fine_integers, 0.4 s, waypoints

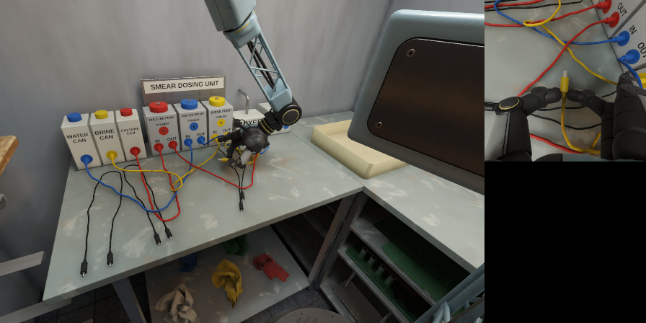R 653 -69 856, 44 48 -76, 83 -55 13, 7, tips 0 -18 158, 30 104 173, 0 12 160, -30 108 170. Camera 119 391 1332, 59 -58 -56, -67 -74 7
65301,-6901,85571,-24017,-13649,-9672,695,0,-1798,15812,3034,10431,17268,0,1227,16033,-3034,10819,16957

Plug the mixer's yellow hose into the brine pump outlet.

68807,-10377,87023,-27767,-8027,-11149,0,0,-635,15223,3034,10801,17006,0,-463,15045,-3034,9905,17483
